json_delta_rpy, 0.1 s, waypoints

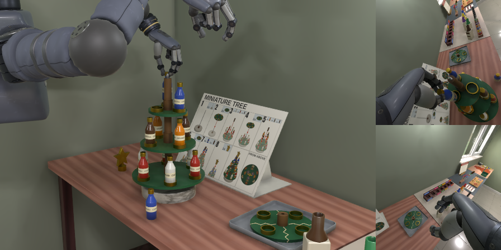R 477 -339 1333, 31 29 -90, 69 -72 0, 43, tips 14 18 124, 24 75 125, 6 76 125, -10 40 66, -22 39 60. L 519 118 1178, 0 0 -100, -75 66 0, 9, tips 16 -34 125, 23 -59 125, 6 -58 125, -10 -43 56, -22 -41 51. Base. Camera 34 -1324 1409, 35 90 -26, 93 -36 0

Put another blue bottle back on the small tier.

{"right": {"position": {"x": -0.9, "y": 1.4, "z": 0.6}, "thumb": {"thumb_x": 0.1, "thumb_y": 0.0, "thumb_z": 0.0}, "index": {"index_x": 0.0, "index_y": -0.4, "index_z": 0.0}, "middle": {"middle_x": 0.0, "middle_y": 0.4, "middle_z": -0.4}, "ring": {"ring_x": -0.1, "ring_y": 0.1, "ring_z": -0.9}, "little": {"little_x": 0.2, "little_y": -0.1, "little_z": 0.0}}, "left": {"position": {"x": -1.9, "y": -6.0, "z": -2.3}, "rotation": {"roll": -0.3, "pitch": 0.2, "yaw": 0.2}, "grip": 0.00, "thumb": {"thumb_x": 1.0, "thumb_y": -13.6, "thumb_z": -4.1}, "index": {"index_x": -1.1, "index_y": 6.1, "index_z": -2.0}, "middle": {"middle_x": -0.2, "middle_y": 7.4, "middle_z": -2.9}, "ring": {"ring_x": -0.1, "ring_y": -0.4, "ring_z": -0.3}, "little": {"little_x": 0.5, "little_y": 0.5, "little_z": 0.3}}, "base": {"forward": -0.4, "left": 0.0, "turn_left": 0.0}}
